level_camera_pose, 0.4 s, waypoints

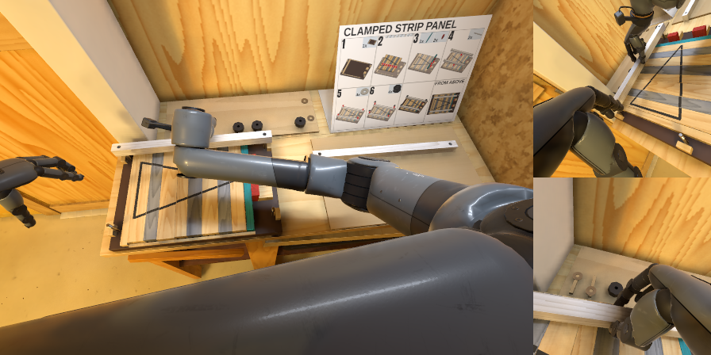R -200 584 409, -31 95 -3, 19 9 98, 7, tips 17 30 123, 25 63 125, 6 45 63, -14 43 56. L -442 486 201, 0 100 1, -44 1 -90, 96, tips 17 13 122, 29 -106 123, 6 -107 125, -18 -107 121. Base. Head -12 63. Camera 677, 0 89 45, 100 0 0
R450646352469595497519509598007t500500500i500500500m500500500r500500500 L389622300500600501456501410096t500500500i500500500m500500500r500500500 B500500500 E500500

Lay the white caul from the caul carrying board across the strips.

R450646353469595497519509598000t509531487i498470485 L389621300 E499499
